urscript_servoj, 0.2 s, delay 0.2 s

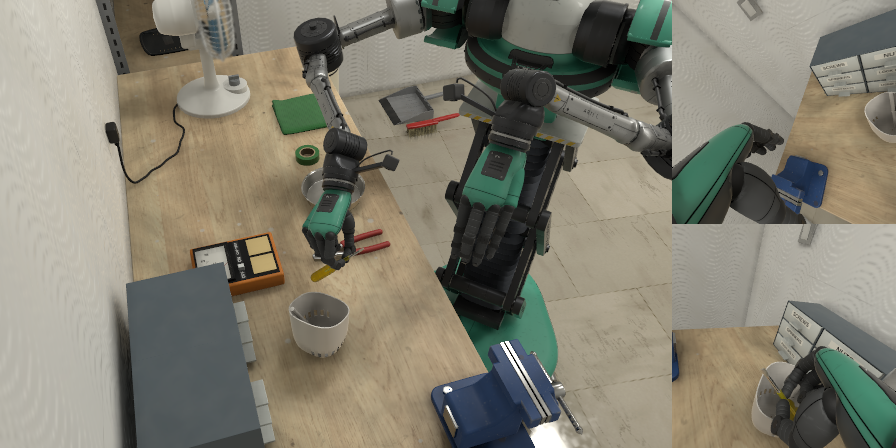R joints 72 50 -78 94 45 -42 67, 626 -151 158, 23 33 -91, 97 -7 22, 0, tips 18 36 106, 19 53 108, 7 44 64, -10 42 57, -22 41 52. L joints 85 21 -59 82 49 -94 48, 593 61 327, 0 0 -100, -100 0 0, 96, tips 15 12 123, 21 -106 124, 4 -106 125, -13 -107 122, -28 -104 102. Torso joints 350. Camera 1282 211 1011, -62 -35 -70, -48 88 -2
servoj([1.2642, 0.8688, -1.3644, 1.6394, 0.7785, -0.7398, 1.1756]) # right
rq_move(255) # right
set_thumb([0.018, 0.036, 0.106]) # right
set_index([0.019, 0.053, 0.108]) # right
set_middle([0.007, 0.044, 0.064]) # right
set_ring([-0.010, 0.042, 0.057]) # right
set_little([-0.022, 0.041, 0.052]) # right
servoj([1.4902, 0.3713, -1.0254, 1.4301, 0.8493, -1.6421, 0.8338]) # left
rq_move(0) # left
set_thumb([0.015, 0.012, 0.123]) # left
set_index([0.021, -0.106, 0.124]) # left
set_middle([0.004, -0.106, 0.125]) # left
set_ring([-0.013, -0.107, 0.122]) # left
set_little([-0.028, -0.104, 0.102]) # left
set_torso([0.350])

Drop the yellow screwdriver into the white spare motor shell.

servoj([1.2284, 0.7891, -1.2637, 1.5630, 0.6876, -0.8033, 1.4715]) # right
rq_move(254) # right
set_thumb([0.018, 0.039, 0.104]) # right
set_index([0.020, 0.050, 0.106]) # right
set_middle([0.007, 0.045, 0.064]) # right
set_ring([-0.010, 0.041, 0.058]) # right
set_little([-0.021, 0.041, 0.052]) # right
